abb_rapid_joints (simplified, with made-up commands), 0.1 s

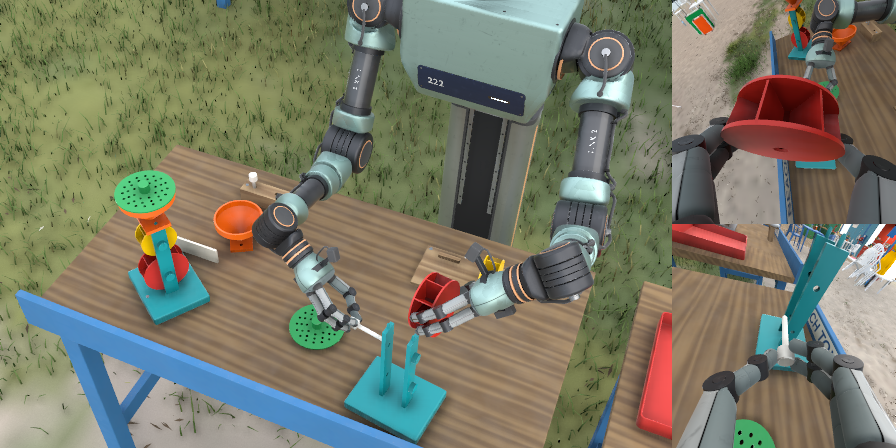R joints 20 0 84 58 -83 -3, 582 -42 897, 25 84 -49, 94 -8 34, 11, tips 0 -14 145, 12 13 146, -12 14 146. L joints 49 11 79 61 -106 9, 639 138 1094, 18 -75 -64, -93 8 -36, 79, tips 0 49 145, 12 -47 146, -12 -49 146. Torso joints 710. Base. Camera 1436 380 2153, -61 -32 -72, -46 89 -1
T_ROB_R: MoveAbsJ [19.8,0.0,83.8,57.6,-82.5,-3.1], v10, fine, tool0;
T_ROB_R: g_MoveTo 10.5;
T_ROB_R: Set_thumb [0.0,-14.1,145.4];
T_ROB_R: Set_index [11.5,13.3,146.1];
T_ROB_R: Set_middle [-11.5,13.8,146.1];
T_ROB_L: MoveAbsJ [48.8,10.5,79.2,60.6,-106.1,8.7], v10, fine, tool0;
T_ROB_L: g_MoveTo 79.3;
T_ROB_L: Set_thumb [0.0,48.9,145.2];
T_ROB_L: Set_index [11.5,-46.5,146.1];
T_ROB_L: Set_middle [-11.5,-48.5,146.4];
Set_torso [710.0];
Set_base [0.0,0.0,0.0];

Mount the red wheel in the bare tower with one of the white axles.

T_ROB_R: MoveAbsJ [19.8,-0.1,84.4,57.4,-82.9,-2.5], v200, fine, tool0;
T_ROB_R: g_MoveTo 0.0;
T_ROB_R: Set_thumb [0.0,-1.2,140.1];
T_ROB_R: Set_index [11.5,4.4,143.2];
T_ROB_R: Set_middle [-11.5,3.5,142.1];
T_ROB_L: MoveAbsJ [49.0,10.5,79.3,60.6,-106.3,9.0], v200, fine, tool0;
T_ROB_L: g_MoveTo 64.8;
T_ROB_L: Set_thumb [0.0,38.4,145.4];
T_ROB_L: Set_index [11.5,-40.4,146.3];
T_ROB_L: Set_middle [-11.5,-33.3,145.6];
Set_torso [684.8];
Set_base [0.0,-0.1,0.0];
